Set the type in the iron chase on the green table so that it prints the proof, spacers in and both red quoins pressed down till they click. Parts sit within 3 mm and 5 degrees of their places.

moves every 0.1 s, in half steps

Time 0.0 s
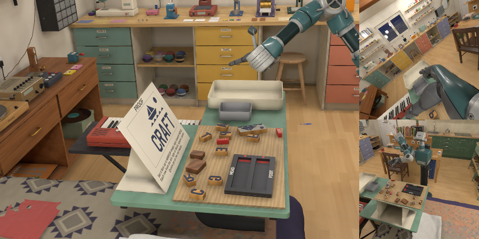C525 R552629651444541572581509558096t515488623i521606624m504606625r487607622l472604602e623577633

R501498496
R501496496
R501486496e497490501
R501474496e497476501
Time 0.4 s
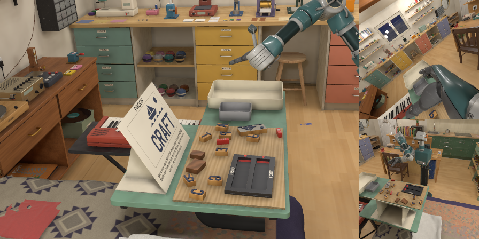C525 R552627651444541572581509558096t515488623i521606624m504606625r487607622l472604602e623576633

R501462496e497464501
R501454496e500458500
R501446498e503456499
R501450498e500458500
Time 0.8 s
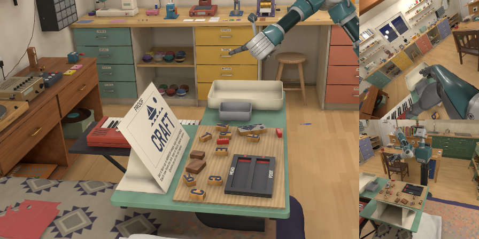C525 R552617651444541572581509558096t515488623i521606624m504606625r487607622l472604602e623568633

R501454496e499458502
R501456496e497458501
R501456496e498458499
R501458496e497460501
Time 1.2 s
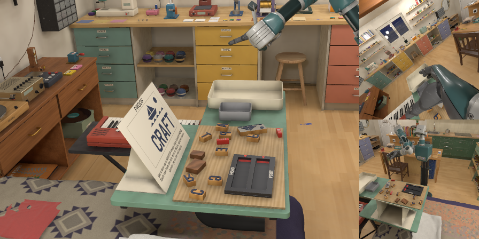C525 R552608651444541572581509558096t515488623i521606624m504606625r487607622l472604602e623558633

R501458496e497460501
R501458496e497460501
R501458496e498460499
R501458496e498460499
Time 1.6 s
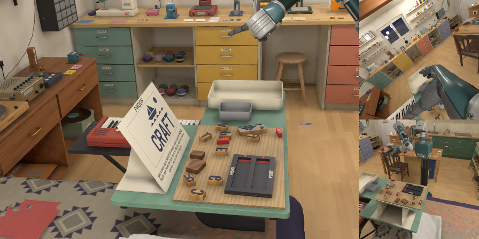C525 R552599651444541572581509558096t515488623i521606624m504606625r487607622l472604602e623550633

R501458496e498460499
R501458496e497460501
R503458497e497460501
R503458497e497460501
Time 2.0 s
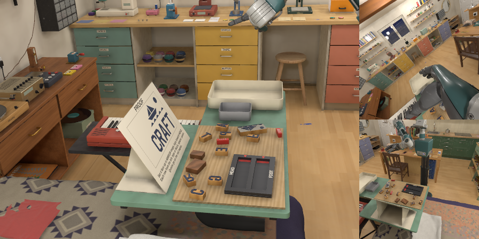C525 R552591651444541572581509558096t515488623i521606624m504606625r487607622l472604602e623541633

R501464496e496462500
R501476496e491468501
R501488496
hold
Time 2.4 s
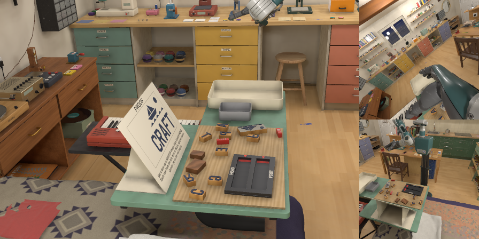C525 R552586651444541572581509558096t515488623i521606624m504606625r487607622l472604602e623534633

hold
hold
R501498496
hold
B499500504
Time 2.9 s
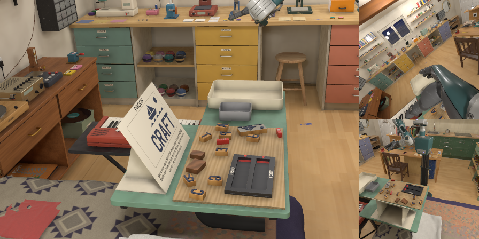C525 R552586651444541572581509558096t515488623i521606624m504606625r487607622l472604602e623534633

B498500513
B497501524
B496501534
B495502543
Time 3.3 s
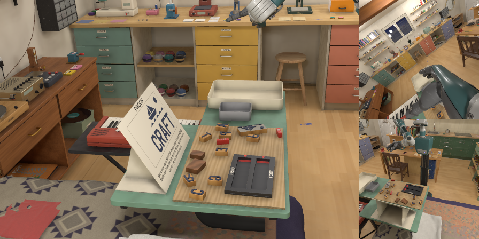C525 R548586643439541568577509563096t515488623i521606624m504606625r487607622l472604602e619534630

B494502552
B493502559
B491501566
B490501572
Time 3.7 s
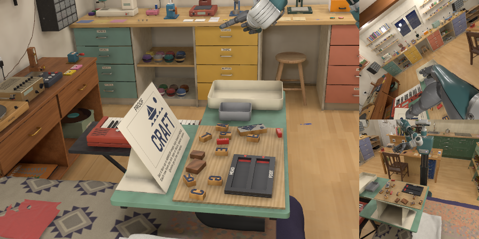C525 R538586620429541557566509575096t515488623i521606624m504606625r487607622l472604602e611534619

B490502577
B490502580
B490502582
B490502583
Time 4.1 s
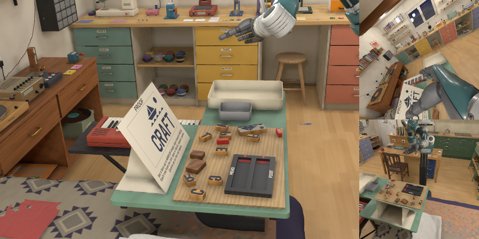C525 R532586587418541539546509588096t515488623i521606624m504606625r487607622l472604602e603534603

B490502582
B490502580
B490502577
B490502573
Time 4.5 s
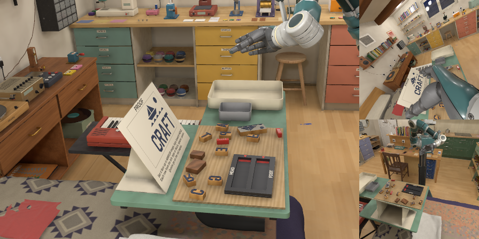C525 R534586552411541519524509597096t515488623i521606624m504606625r487607622l472604602e599534585

B491502568
B492502561
B494501553
B495501545
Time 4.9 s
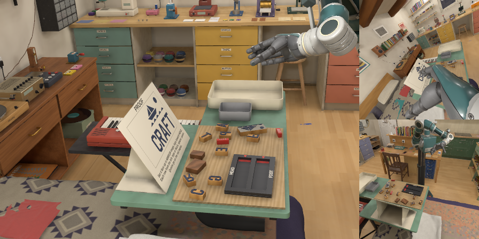C525 R542586526409541502506509599096t515488623i521606624m504606625r487607622l472604602e600534570

B496501536
B496501526
B498500516
hold
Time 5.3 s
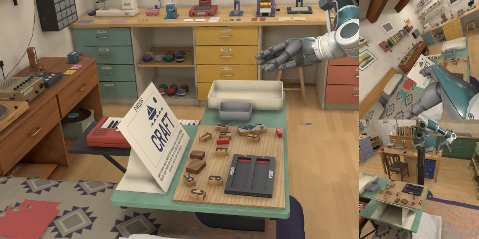C525 R546586515409541494498509600096t515488623i521606624m504606625r487607622l472604602e600534564

hold
hold
hold
hold
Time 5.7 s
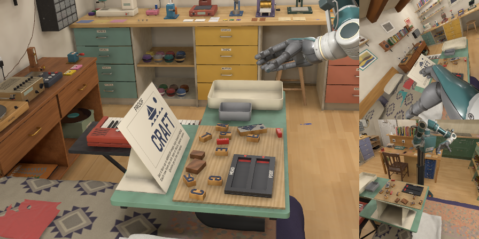C525 R546586515409541494498509600096t515488623i521606624m504606625r487607622l472604602e600534563

hold
Rm500498500
Ri498500500m500481499r500489501l500498501
Ri496500500m500456485r500458494l502476507
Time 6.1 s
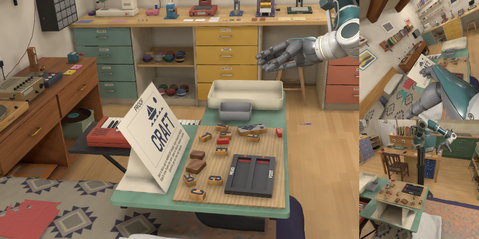C525 R546586515409541494498509600096t515488623i521606624m504600625r487604622l472604603e600534563

Ri495500500m502446462r502437467l506446496
Rm502461457r503451448l507440468
Ri498500500m502484471l505464455
Rl501490466
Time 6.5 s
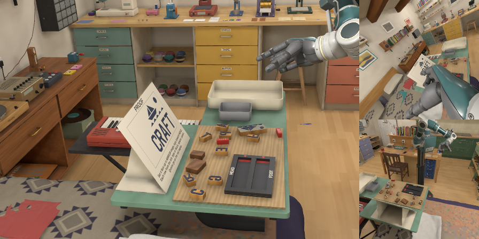C525 R546586515409541494498509600071t515488623i516604624m506544581r490539574l479538576e600534563

Rm500499494l500501485
Rm500500495r500500498l500501496
Rr500501496l500501497
R502498501498502499500
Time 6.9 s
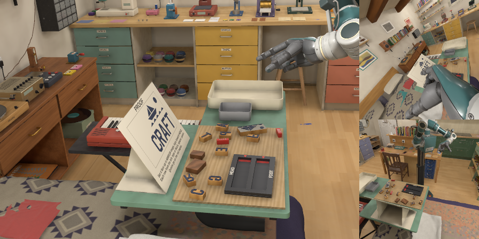C525 R546586515409541494498509600072t515488623i515606624m506544575r490539569l479539561e600534563

R502494501494504498500r500500498
R501492503493506497500r500500499
R499488504488508498500
R498484506484510496500e485506516
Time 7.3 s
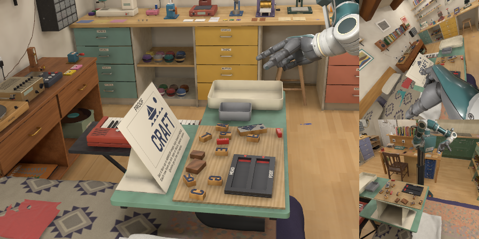C525 R545585516409542496502515599072t515488623i515606624m506544574r490540566l478539559e600534565

R497482507481512493500e481508521
R495484509478514489500e481508521
R495486507473516487500e479510522
R497490501469516481500e473516524
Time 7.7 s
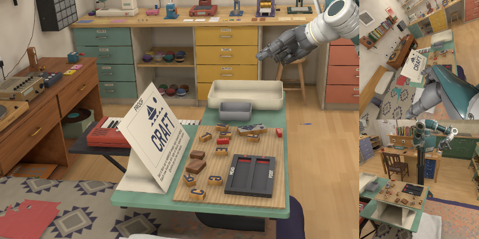C525 R544582518412548497514530594072t515488623i515606624m506544574r490540566l478539559e596536570

R500496496466514476500e469522524
R502508484464508471500
R507520471463502468500e463532518
R514530458464498467500e459538512
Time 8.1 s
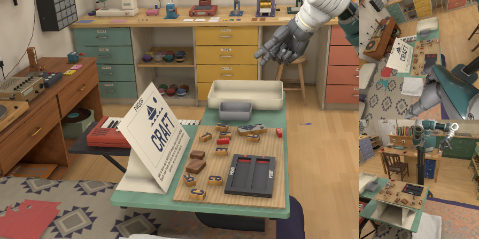C525 R544584514423563489528549582072t515488623i515606624m506544574r490540566l478539559e589541574

R522536449465492463500e457544507
R528540438462488460500e457548505
R536542430460486459500e456554502
R542538426457484455500e456560502
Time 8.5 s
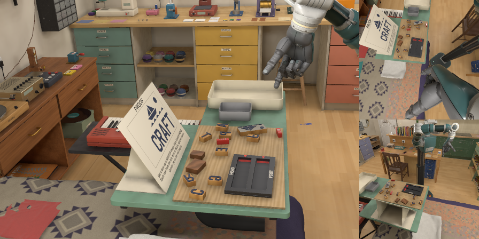C525 R549593501445576465539561569072t515488623i515606624m506544574r490540566l478539559e581550575

R547530424454484454500e456566502
R547520424452486453500e458572503
R546508426449488450500e460576504
R539496432445492449500e463580507
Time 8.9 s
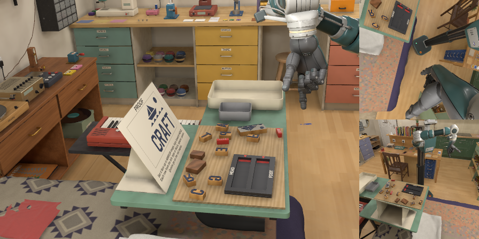C525 R559598484475571435555566551072t515488623i515606624m506544574r490540566l478539559e572564576

R530480439443496448500e466584510
R515466450441502447500e469588514
R498452461440506444500e474590518
R476444473438512444500e478594519
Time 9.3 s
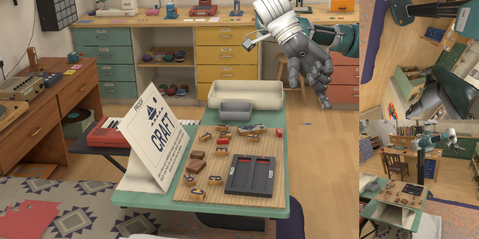C525 R562590472496543410579556524072t515488623i515606624m506544574r490540566l478539559e566582579

R452438490438518444500e482596523
R427436510439524442500e488596530
R403438529439528442500
R383448547440534444500e501596535
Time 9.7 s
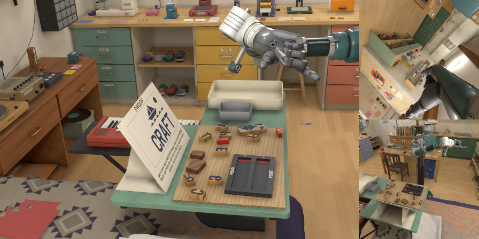C525 R547576473490503401597522491072t515488623i515606624m506544574r490540566l478539559e563601585

R372462558440540449500e510602536
R375482561439546457500
R392502550446550468500
R422520530457552479500e522586519
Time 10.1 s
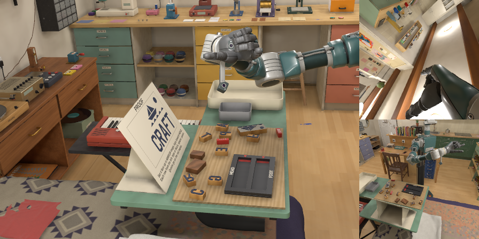C525 R519570486456471415590482460072t515488623i515606624m506544574r490540566l478539559e566621592

R457532507468552488500e524576511
R486542492481552495500e526570506
R505548487490550498500e529568498
R515554489497550501500e529564496
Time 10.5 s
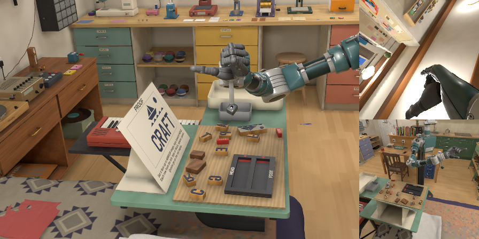C525 R512578488428462442569470434072t515488623i515606624m506544574r490540566l478539559e571635594

R515558499503550499500
R511564517510552495500e533560502
R501568537518552492500e536558507
R489576560526554489500e540556513
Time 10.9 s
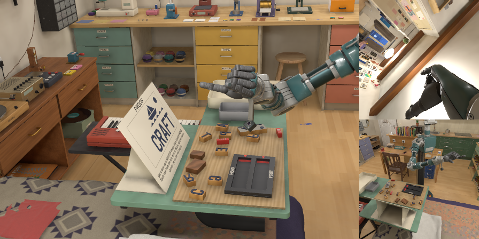C525 R513592492410467470539474412072t515488623i515606624m506544574r490540566l478539559e578648595

R480586584534554483500e544556519
R473594608544554481500e547552527
R472602622552548477500e550548532
R479604631557540475500e551544535
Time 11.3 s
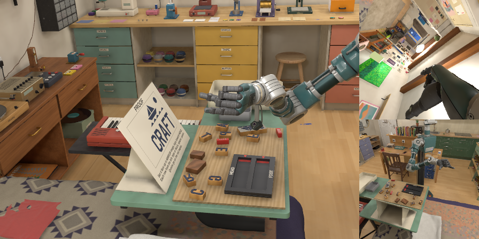C525 R507612515401485499501500400072t515488623i515606624m506544574r490540566l478539559e588659600

R490606636560530474500e552540537
R505604635563520471500e551534539
R520600630564510469500e551530539
R535596625564500469500e552526537
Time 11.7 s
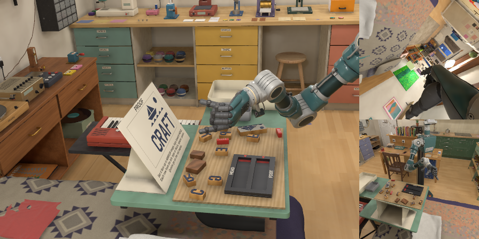C525 R508635544401503511491544411072t515488623i515606624m506544574r490540566l478539559e599666609

R547594621564492467500e553522540
R558594621561484464500e554516544
R568600623555476457500e558512550
R575606628547472452500e563506554
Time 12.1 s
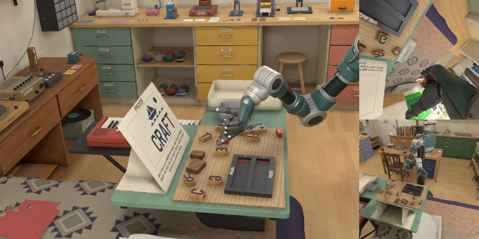C525 R520656569403526505517577439072t515488623i515606624m506544574r490540566l478539559e612670619

R574610630533474448500e563498559
R570608628517482446500e560490562
R563604625504494446500e553482562
R558596626492506448500e550476560
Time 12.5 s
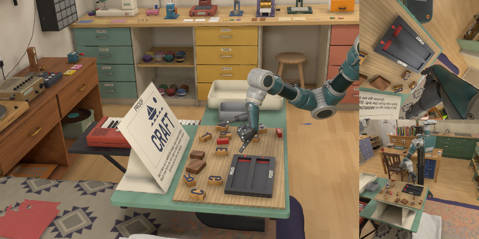C525 R536680595420560497554571455072t515488623i515606624m506544574r490540566l478539559e626669632

R555584624485516451500e547472557
R552570621480524458500e542468553
R550556614480528464500e538466551
R548540609480530469500e533464547
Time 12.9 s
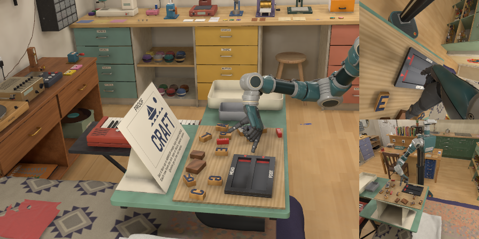C525 R547697621442581497565544438072t515488623i515606624m506544574r490540566l478539559e636663643

R544526601480532473500e529464541
R540516595480532479500e526464538
R536508589481530484500e523466535
R532500583484528487500e518466531
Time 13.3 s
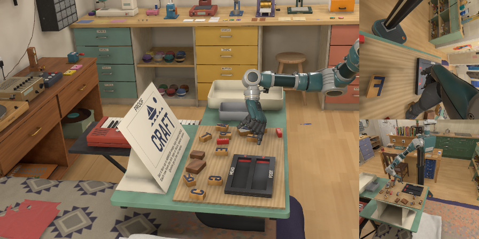C525 R556701641455589495555523420072t515488623i515606624m506544574r490540566l478539559e642655651

R528492577485528490500e515466527
R526488572486528492500e513466527
R522486564487526495500e510470523
R518484559489522496500e507472520
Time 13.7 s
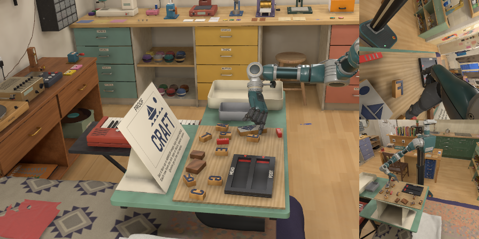C525 R562699657459591493539510408072t515488623i515606624m506544574r490540566l478539559e646649657

R516482553490520498500e504474517
R514482546492518499500e503476514
R513482539494516500500e502480511
R508484533494514500500e500482511
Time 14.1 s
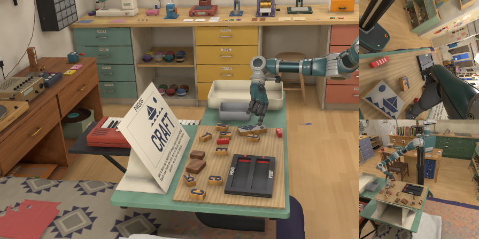C525 R565695667459591492526503404072t515488623i515606624m506544574r490540566l478539559e648644660

R507486526496512500500e498486510
R505488519497510501500e496488509
R504490512497506501500
R503494508
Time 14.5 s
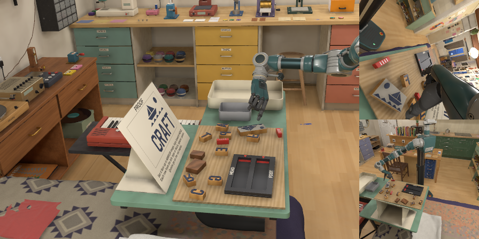C525 R566693672458591492519500402072t515488623i515606624m506544574r490540566l478539559e649641661

R501496503500502500500
hold
hold
hold
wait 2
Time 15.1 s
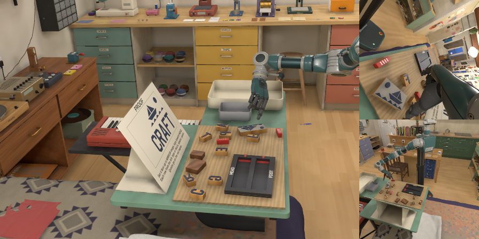C525 R566693673458591492518500402072t515488623i515606624m506544574r490540566l478539559e649641661

R500498494
hold
hold
hold
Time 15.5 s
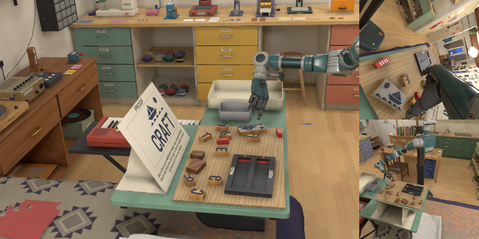C525 R566693672458591492518500402072t515488623i515606624m506544574r490540566l478539559e650641661

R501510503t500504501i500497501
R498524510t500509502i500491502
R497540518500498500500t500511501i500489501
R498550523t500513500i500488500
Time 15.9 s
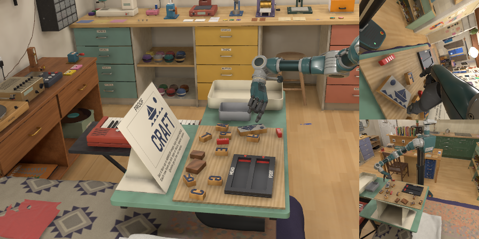C525 R566699676458591491519500402055t515498625i515594625m506544574r490540566l478539559e647642661

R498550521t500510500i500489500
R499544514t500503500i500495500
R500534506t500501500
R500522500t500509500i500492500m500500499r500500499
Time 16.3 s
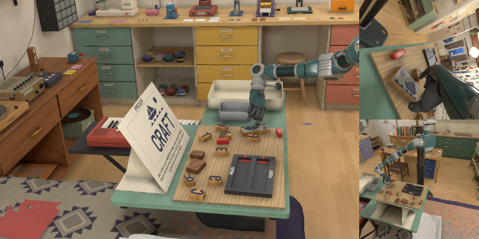C525 R565708679458591491519499402045t515505625i515587625m506544574r490540566l478539559e641644659

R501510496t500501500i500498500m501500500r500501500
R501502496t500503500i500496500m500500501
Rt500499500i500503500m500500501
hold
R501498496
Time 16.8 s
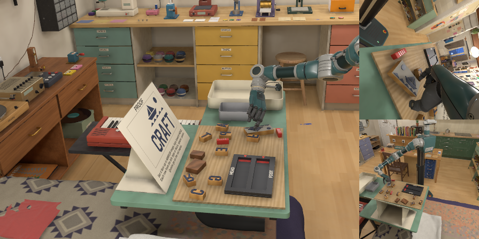C525 R565708679458591492519500402041t515509625i515585626m506544575r490541566l478539559e640644659

R507498494r500499500
R516498491
R526496489
R531496486
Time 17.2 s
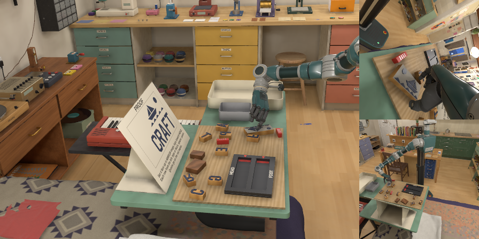C525 R569708678458591492519500402041t515508625i515585625m506544575r490540566l478539559e644645659

R527496487
R521498489
Re505494504
hold
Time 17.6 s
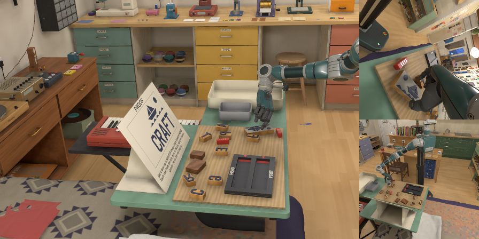C525 R572708676458591492519500402041t515508625i515585625m506544575r490540566l478539559e650645659

hold
hold
R500504494
R500510494
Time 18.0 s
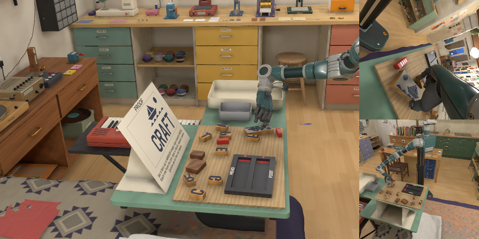C525 R572709676458591492519500402041t515508625i515585625m506544575r490540566l478539559e650645659

R500518494
R500522496
R500524496
R500520496
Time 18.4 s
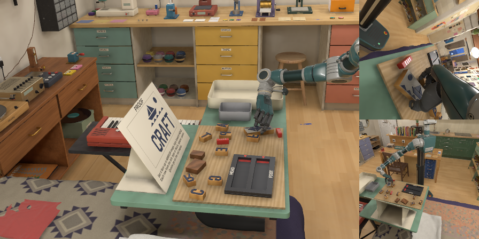C525 R572713676458591492519500402041t515508625i515585625m506544575r490540566l478539559e648647658

R500514496
R501508496
hold
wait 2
Rt500504500i500495500
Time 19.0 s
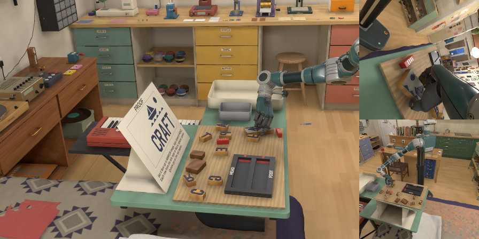C525 R572715676458591492519500402041t515508625i515585625m506544575r490540566l478539559e648648657

Rt500509500i500489500
Rt500510500i500489500
Rt500497500i500495500
Rt500502499i500495499m500500499
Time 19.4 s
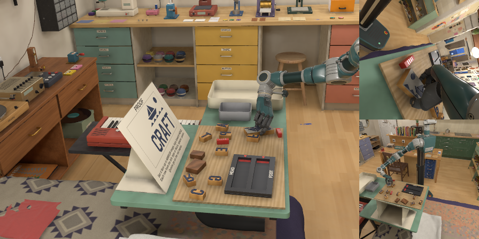C525 R572715676458591492519500402032t515514625i515577626m506544575r490540566l478539559e648648657

Rt500513498i501486498m500500497r500501498l501500498
Rt501524496i502478495r500500497
Rt502525495i503476494m500500497r500500497l501500497
Rt502528494i503473493m500500497r500500497
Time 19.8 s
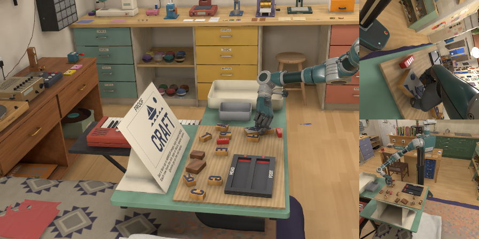C525 R572715676458591492519500402029t515514624i515574625m506544571r490540564l479539557e648648657

Rm500500497r500500497l501500498
Rm500500497r500500497l500500498
Ri504474493m500500497r500500497l500500498
Rt501525495i504475494m500500497r500500497l500500498
